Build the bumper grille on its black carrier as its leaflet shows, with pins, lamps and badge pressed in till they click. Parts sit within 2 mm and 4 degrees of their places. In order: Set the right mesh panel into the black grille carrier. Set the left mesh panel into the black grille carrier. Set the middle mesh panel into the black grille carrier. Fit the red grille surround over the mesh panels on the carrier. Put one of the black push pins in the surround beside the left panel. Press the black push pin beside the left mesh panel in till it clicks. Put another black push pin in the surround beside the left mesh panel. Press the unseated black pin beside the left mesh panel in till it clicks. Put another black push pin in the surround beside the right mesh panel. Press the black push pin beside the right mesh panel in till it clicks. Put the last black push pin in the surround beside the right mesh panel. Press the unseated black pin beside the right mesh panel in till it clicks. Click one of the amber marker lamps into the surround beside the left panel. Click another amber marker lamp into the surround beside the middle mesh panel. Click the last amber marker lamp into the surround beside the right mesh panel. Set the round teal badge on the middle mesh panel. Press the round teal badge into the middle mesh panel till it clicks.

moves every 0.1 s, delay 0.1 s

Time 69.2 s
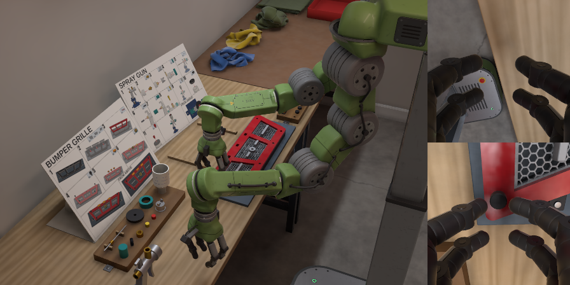C536 R499784603500600500590500457018t518483646i518517647m482517647r482483647e575708616 L495774499500600500424500565029t518523646i518477646m482477646r482523646e566722527

Rt500505500i500495500m500495500r500505500
R501501501t500505500i500495500m500495500r500505500
R501501500t500505500i500495500m500495500r500505500
R502503500t500505500i500494500m500495500r500506500
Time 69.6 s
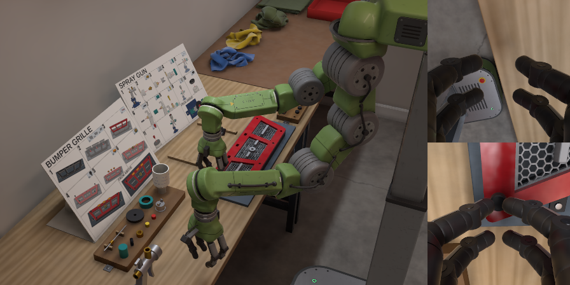C536 R500785603500600500590500457005t518490646i518511647m482510647r482489647e575708616 L495774499500600500424500565029t518523646i518477646m482477646r482523646e566722527

R502505500t500505500i500499500m500495500r500506500
R502507501t500503499i500494498m500495498r500505498
R502510501t500511494i500481491m500484491r500516491
R502513501t500518489i500470483m500474483r500526483
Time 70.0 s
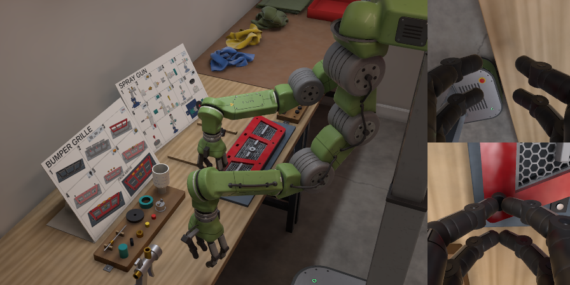C536 R499786603500600500590501457002t518492647i518510647m482506647r482493647e574708615 L496774499500600500424500565029t518523646i518477646m482477646r482523646e566722527

R502513501t500521487i500467480m500471481r500529481
R502510501m500472482r500528482
hold
hold
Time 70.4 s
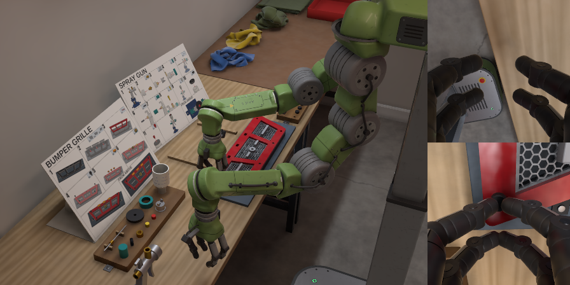C536 R499787603500600501590500457002t518493646i518511647m482505645r482495645e573707615 L496774499500600500424500565029t518523646i518477646m482477646r482523646e566722527

hold
R502505501t500518490i500470483m500476485r500524485
R503499501t500506496i500485492m500491494r500510494
R504491504t500493500i500503499m500509500r500492500
R507485508t500488500i500511500m500515501r500485501
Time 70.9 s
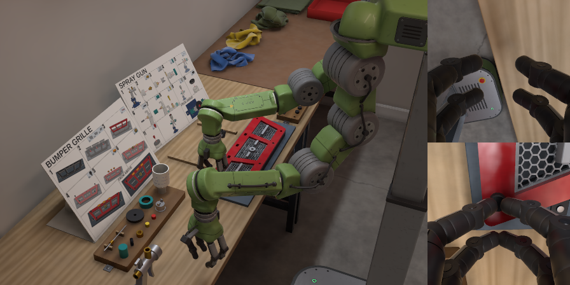C536 R500787603501600501590500457001t518492646i518509646m482506645r482494645e574708615 L495774499500600500424500565029t518523646i518477646m482477646r482523646e566723527

R518486520t500487502m500514502
R528491532
R533495540
R534497543
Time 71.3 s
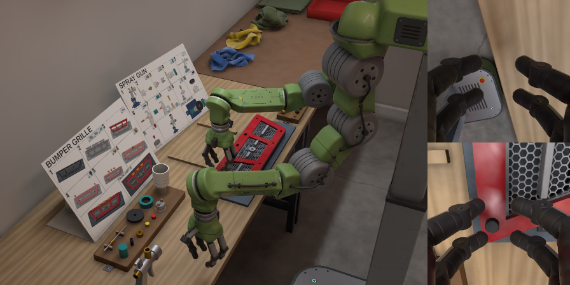C536 R508782613499600500590501457024t518480647i518520647m482519646r482480646e583712620 L495774499500600500424500565029t518523646i518477646m482477646r482523646e566722527

R534499544
R534500544500500499500
R534500544
R535500543
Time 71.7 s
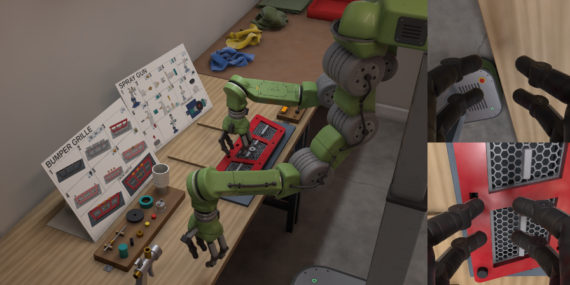C536 R522781632499600499590500457025t518479647i518521647m482520646r482480646e598717626 L495774499500600500424500565029t518523646i518477646m482477646r482523646e566722527

R536500543
R536500544e523499506
R535500544e520497504 Le500498500
R534501544
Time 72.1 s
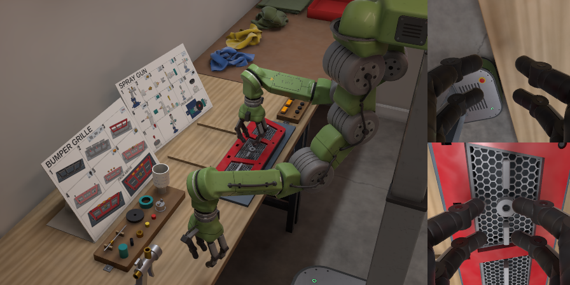C536 R537781651499600499590500457025t518479647i518521647m482520646r482480646e610718629 L495774499500600500424500565029t518523646i518477646m482477646r482523646e566722527

R534501544
R534500544
R535500543
R536501543
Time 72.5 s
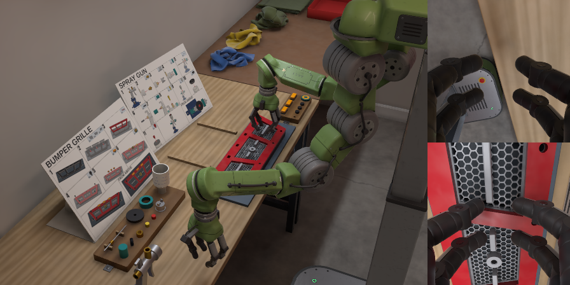C536 R551781670499600499590500457025t518479647i518521647m482520646r482480646e617718630 L495774499500600500424500565029t518523646i518477646m482477646r482523646e566722527

R535501544
R534501544
R534502544
R535502544
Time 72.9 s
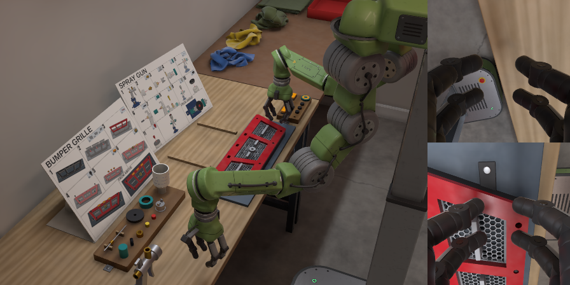C536 R566781688499600499590500457025t518479647i518521647m482520646r482480646e619717633 L495774499500600500424500565029t518523646i518477646m482477646r482523646e566722527

R535504544
R534505543
R532507539
R527510533
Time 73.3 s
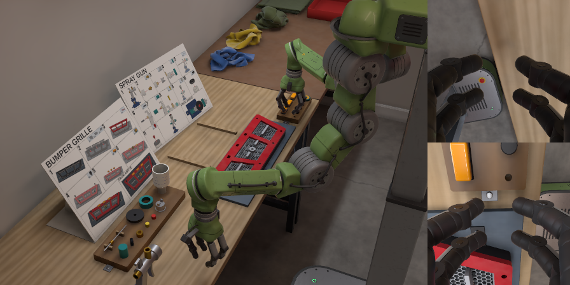C536 R580783707499600499590500457025t518479647i518521647m482520646r482480646e619717640 L495774499500600500424500565029t518523646i518477646m482477646r482523646e566722527

R517513522
R509514511
R504509503
hold
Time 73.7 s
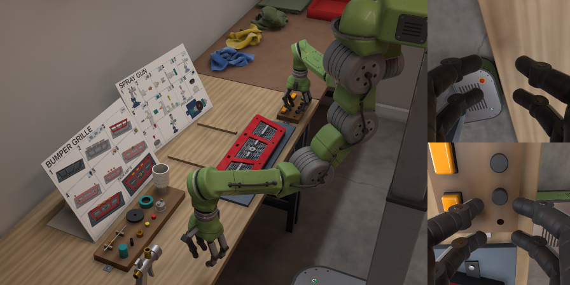C536 R587789715500600499590500457025t518479647i518521647m482520646r482480646e618717646 L495774499500600500424500565029t518523646i518477646m482477646r482523646e566722527

hold
hold
R501506500
R501511499
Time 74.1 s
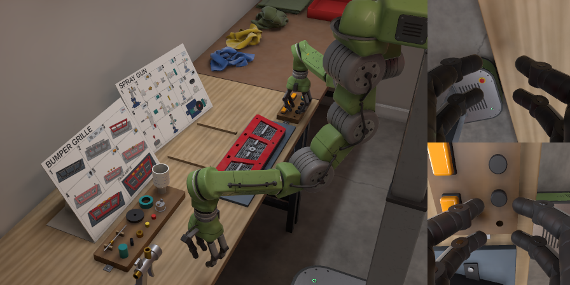C536 R587789715500600500590500457025t518479647i518521647m482520646r482480646e618717646 L495774499500600500424500565029t518523646i518477646m482477646r482523646e566722527

R501512499
R500510499
hold
hold
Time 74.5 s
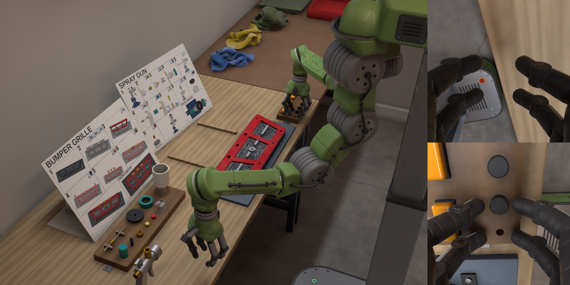C536 R587794715500600500590500457025t518480646i518521646m482520646r482480646e618718646 L495774499500600500424500565029t518523646i518477646m482477646r482523646e566722527

Rt500503500i500498500m500498500r500502500
Rt500505500i500495500m500495500r500504500
Rr500504500
Rt500505500i500495500m500495500r500504500
Rt500505500i500495500m500495500r500504500
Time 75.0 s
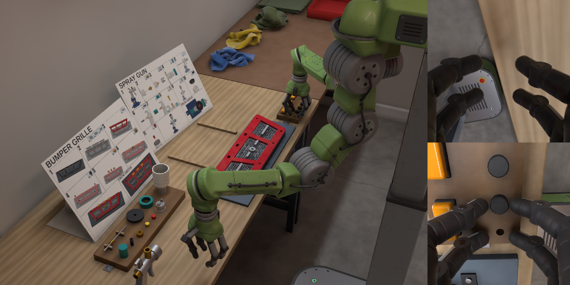C536 R587794715500600500590500457018t518484647i518517646m482517646r482483646e618718646 L495774499500600500424500565029t518523646i518477646m482477646r482523646e566722527

Rt500501500i500500501m500495500r500504500
Rt500499500i500500499m500495500r500504500
Ri500500499m500495500r500504500
Rm500495500r500504500
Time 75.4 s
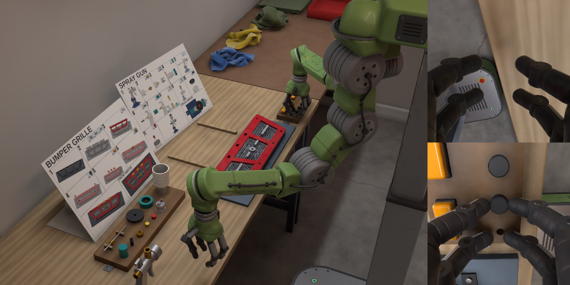C536 R587794715500600500590500457015t518485647i518516647m482511647r482487646e618718646 L495774499500600500424500565029t518523646i518477646m482477646r482523646e566722527

Rm500495500r500505500
Ri500501500m500496500r500505500
Rm500497500r500505500
Rt500503499i500497499m500497499r500503499
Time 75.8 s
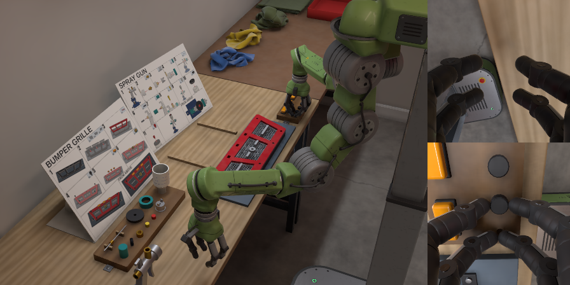C536 R587794715500600500590500457017t518485647i518517646m482506647r482492647e618718646 L495774499500600500424500565029t518523646i518477646m482477646r482523646e566722527

Rt500507497i500491497m500492496r500507496
Rt500506498
R501497500
R501493500i500493498
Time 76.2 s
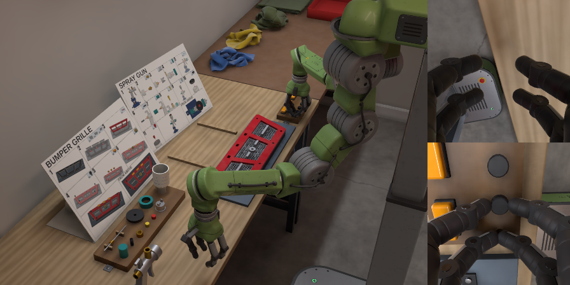C536 R587794715500600500590500457014t518486646i518516646m482505646r482493646e618718646 L495774499500600500424500565029t518523646i518477646m482477646r482523646e566722527

R501489500t500504499i500494499m500494498r500505498
R501487500t500503499i500496499m500496498r500504499
R501486499
R501484499
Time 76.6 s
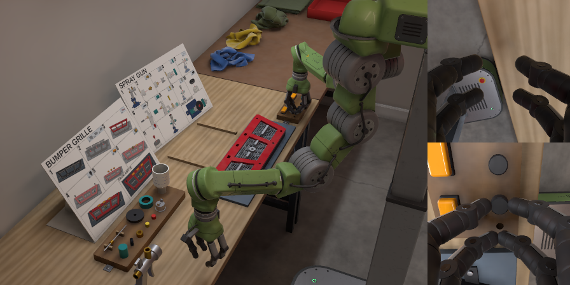C536 R587790715500600500590500457014t518486646i518516646m482505646r482493646e618718645 L495774499500600500424500565029t518523646i518477646m482477646r482523646e566722527

R499482496
R496479490500500500500
R489481476
R482485463
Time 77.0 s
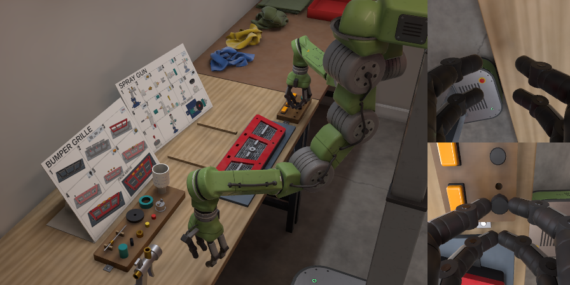C536 R586782713500600500590500457014t518486646i518516646m482505646r482493646e619716643 L495774499500600500424500565029t518523646i518477646m482477646r482523646e566722527

R479490455
R478493453t500504499i500494498m500494498r500506498
R478495452i500493497m500493497r500506497
R477497453t500505498i500492497m500492497r500507497
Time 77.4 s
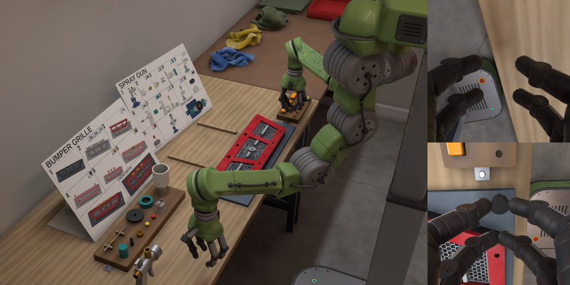C536 R577777695500600501590500457014t518486646i518516646m482505646r482493646e622716632 L495774499500600500424500565029t518523646i518477646m482477646r482523646e566722527

R477499453
R478499453i500493498
R478500452
R478500452
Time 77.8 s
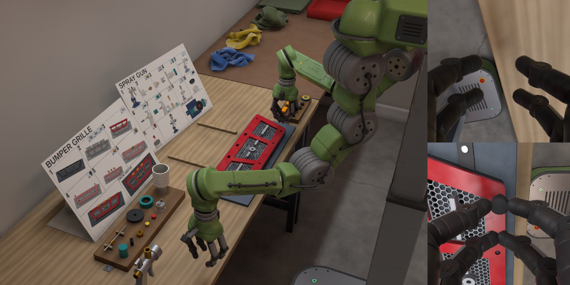C536 R568776677501600501590500457013t518486647i518516646m482505646r482493646e626717625 L495774499500600500424500565029t518523646i518477646m482477646r482523646e566722527

R478500452
R477500453
R477500453
R478500453
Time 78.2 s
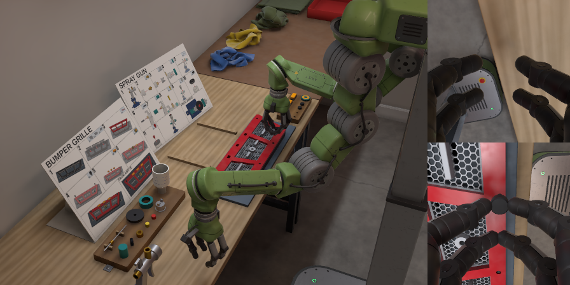C536 R557776654501600501590500457013t518487646i518516646m482505646r482493646e628718624 L495774499500600500424500565029t518523646i518477646m482477646r482523646e566722527

R478500452
R477500452
R477500452
R478500452
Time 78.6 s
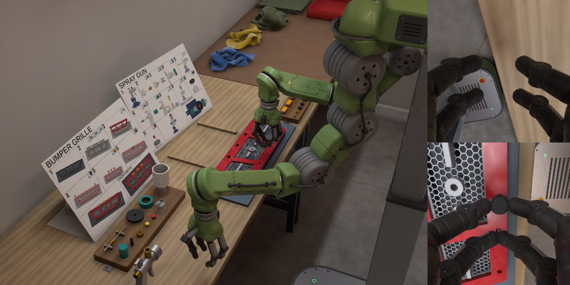C536 R548776636500600501590500457013t518487646i518516646m482505646r482493646e623719625 L495774499500600500424500565029t518523646i518477646m482477646r482523646e566722527

R478499453
R478499454
R479499457
R482500462
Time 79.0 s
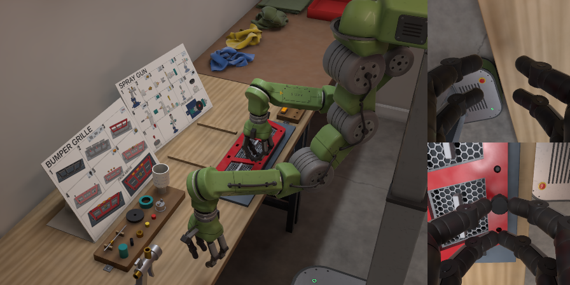C536 R538776615500600501590500457013t518487646i518516646m482505646r482493646e613719622 L495774499500600500424500565029t518523646i518477646m482477646r482523646e566722527

R489504474
R495507487
R499506496
Ri500494498m500494497
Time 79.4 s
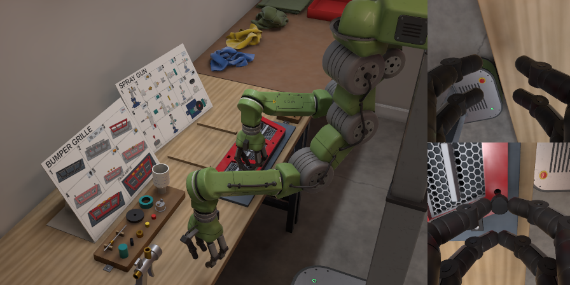C536 R531778601501600501590500457013t518487646i518516646m482505646r482493646e606719619 L495774499500600500424500565029t518523646i518477646m482477646r482523646e566722527

Rt500503499i500495498m500495498r500505498
R501499500
R501500500
R501504500i500495499
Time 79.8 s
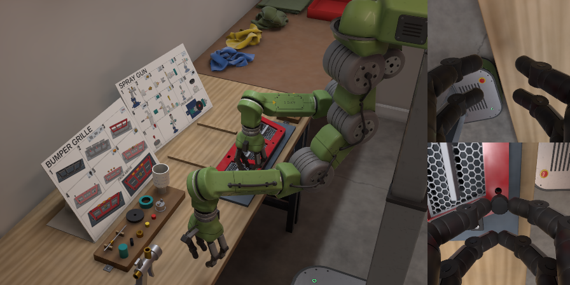C536 R531778601500600500590500457014t518486647i518516646m482505646r482493646e606719619 L495774499500600500424500565029t518523646i518477646m482477646r482523646e566722527

R500508501
R500509501
R501509501
hold
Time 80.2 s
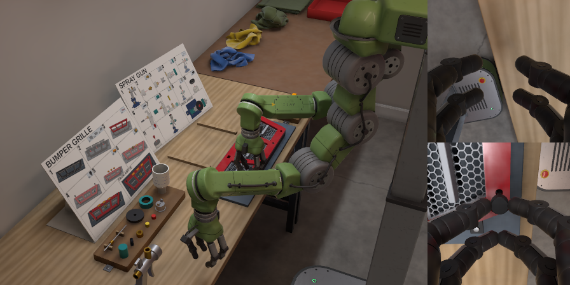C536 R531781601500600500590500457014t518486647i518516646m482505646r482493646e606720619 L495774499500600500424500565029t518523646i518477646m482477646r482523646e566722527

R502501500
hold
hold
R501501501
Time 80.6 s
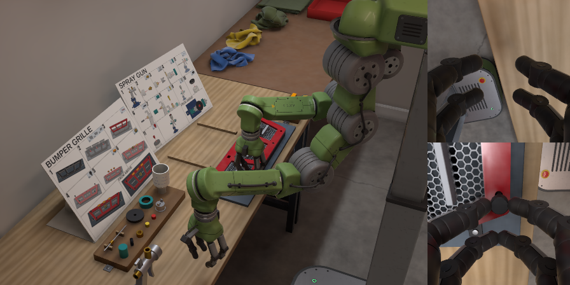C536 R531783601500600500590500457014t518486647i518516647m482505646r482493646e606720619 L495774499500600500424500565029t518523646i518477646m482477646r482523646e566722527

R501503501500499501500t500505498i500492497m500493497r500507497
R501504501m500492497
R501506501
R501507501
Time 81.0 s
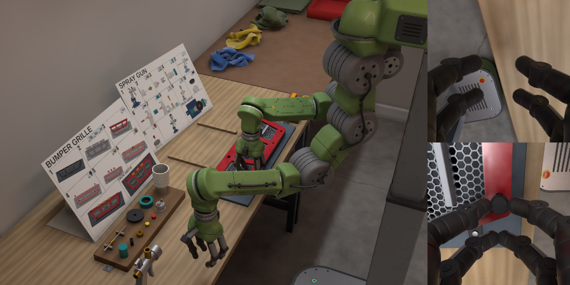C536 R531784601499600500591501458013t518486647i518516646m482505646r482493646e606720619 L495774499500600500424500565029t518523646i518477646m482477646r482523646e566722527

R501507500
R502507500t500506498m500492496r500508497
R502507501t500508497i500491497m500490495r500510496
R502505501t500509497i500490497m500488495r500511495
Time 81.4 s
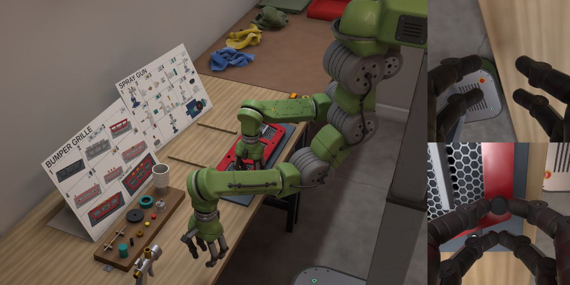C536 R531787601499600500591501458013t518486647i518515646m482505646r482493646e606721619 L495774499500600500424500565029t518523646i518477646m482477646r482523646e566722527

Ri500488496m500487494r500513494
Rt500510496i500486495m500486493r500515493
Rt500511495i500484494m500484491r500516492
Rt500508497i500488496m500488494r500512494
Rt500503499i500496499m500496498r500504498
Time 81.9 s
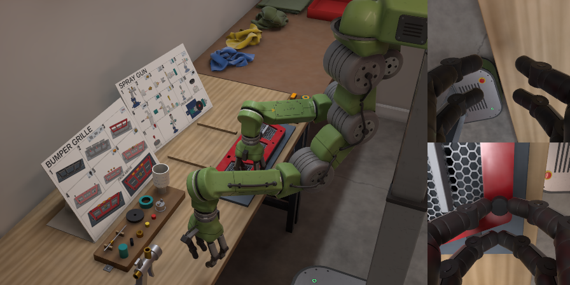C536 R531787601499600500591501458012t518487646i518515645m482504646r482493646e606721619 L495774499500600500424500565029t518523646i518477646m482477646r482523646e566722527

Rt500499500i500501500m500501500r500499500
Rt500498500i500501500m500501500r500499500
Rt500498500i500501500m500502500r500498500
Rt500497500i500502500m500502500r500498500
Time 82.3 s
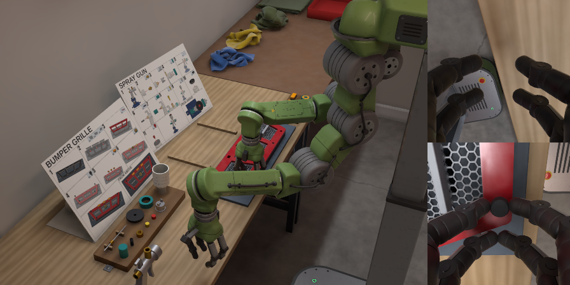C536 R531788601500600500591501458016t518485646i518517646m482506647r482491647e606721619 L495774499500600500424500565029t518523646i518477646m482477646r482523646e566722527

Rt500495500i500505500m500506500r500494500
R501499500t500497500i500506500m500511500r500491500
Rt500499500i500503501m500510500
Ri500500501m500507500
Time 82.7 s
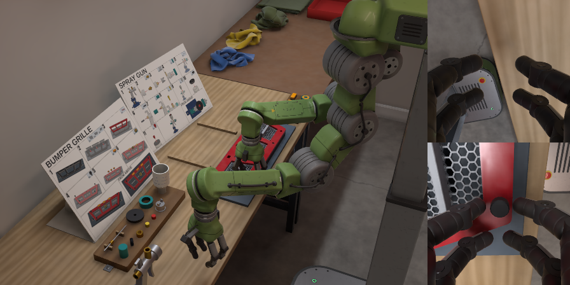C536 R531788601499600500591501458025t518481646i518522646m482513646r482485646e606721619 L495774499500600500424500565029t518523646i518477646m482477646r482523646e566722527

R501498501i500498500
R501493501i500496500
R502488500
R502489500
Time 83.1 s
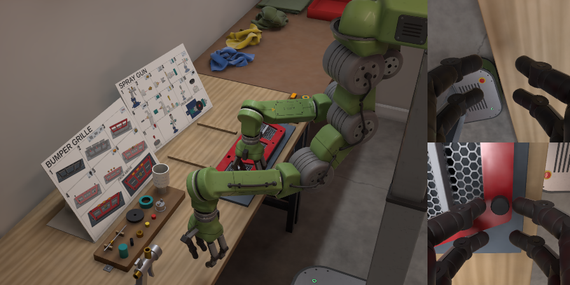C536 R531786601499600500591501458023t518481646i518520646m482518646r482482647e606721619 L495774499500600500424500565029t518523646i518477646m482477646r482523646e566722527

R503494500
hold
hold
hold
R500500500500501499500t500505500i500495500m500495500r500505500
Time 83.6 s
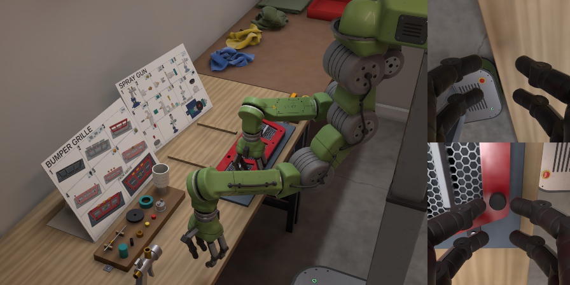C536 R531784601499600500591501458021t518481646i518519646m482518646r482482647e607721619 L495774499500600500424500565029t518523646i518477646m482477646r482523646e566722527

hold
R501501500t500505500i500495500m500495500r500505500
Rt500505500i500495500m500495500r500505500
R502501501t500505500i500495500m500495500r500505500
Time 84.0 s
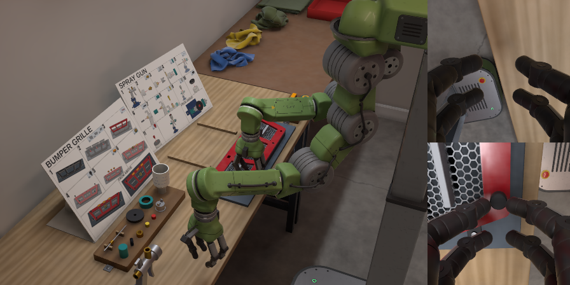C536 R531784601500600500590500457012t518486646i518514647m482514647r482486647e606720619 L495774499500600500424500565029t518523646i518477646m482477646r482523646e566722527

R501501501t500505500i500495500m500495500r500505500
R501504501t500505500i500495500m500495500r500505500
R501506500t500505500i500495500m500495500r500505500
R501509501t500501499i500496498m500497498r500504498
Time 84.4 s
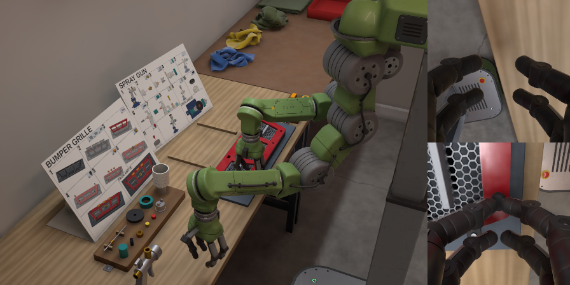C536 R531785601500600500590500457001t518492646i518510647m482508647r482492647e606721619 L495774499500600500424500565029t518523646i518477646m482477646r482523646e566722527

R501511501t500504497i500491496m500493496r500507496
R502513501
R501512501499500500500
hold
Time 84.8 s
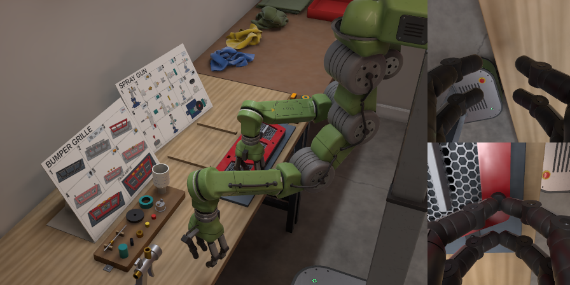C536 R531787601500600500590500457001t519493646i518510646m482506646r482494646e605721619 L496774499500600500424500565029t518523646i518477646m482477646r482523646e566722527

hold
hold
R502505501
R502499502t500499500i500495499m500499499r500501499
